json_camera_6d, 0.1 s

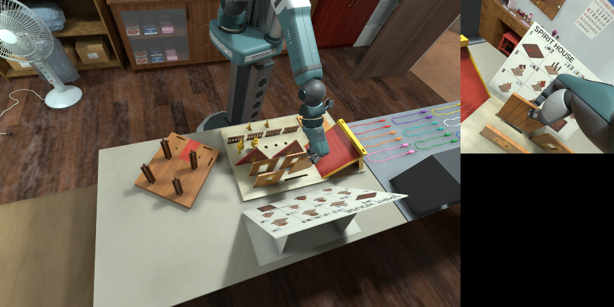R 291 15 745, 0 52 85, 27 82 -50, 0, tips 15 36 124, 16 52 126, 6 44 70. Base. Camera 1588, 8 -54 -84
{"arm": {"position": [0.291, 0.015, 0.745], "rotation": [0.963, -0.231, 0.140, 0.270, 0.821, -0.503], "gripper": 0.000, "thumb": [0.015, 0.036, 0.124], "index": [0.016, 0.052, 0.126], "middle": [0.006, 0.044, 0.070]}, "base": [0.000, 0.000, 0.000]}

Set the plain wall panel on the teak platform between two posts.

{"arm": {"position": [0.290, -0.012, 0.702], "rotation": [0.965, -0.224, 0.135, 0.262, 0.823, -0.504], "gripper": 0.000, "thumb": [0.016, 0.043, 0.122], "index": [0.018, 0.044, 0.123], "middle": [0.006, 0.044, 0.067]}, "base": [0.000, 0.000, 0.000]}
